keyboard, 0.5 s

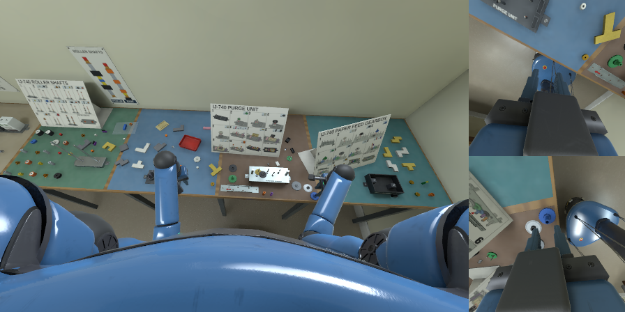R 431 845 276, 0 100 0, -6 0 -100, 30. L -249 766 290, 0 100 0, 97 0 25, 33. Base. Camera 1726, 0 87 50, 100 0 0

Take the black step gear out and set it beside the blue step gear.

R> a90 r44 w34
